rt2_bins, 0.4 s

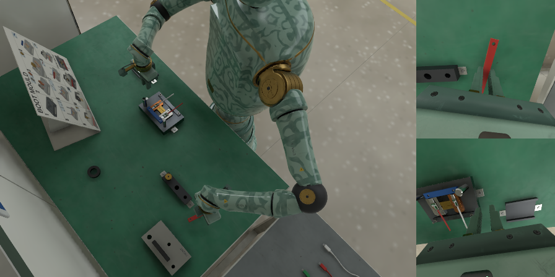R 381 -134 96, -1 1 -100, 41 -91 -1, 18. L 326 442 48, 0 0 -100, -11 99 1, 13. Base. Camera 495 605 1162, -23 -36 -90, -93 35 10

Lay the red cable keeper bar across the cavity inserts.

0 166 86 139 127 130 132 212 103 50 138 128 128 73 255 128 128 128
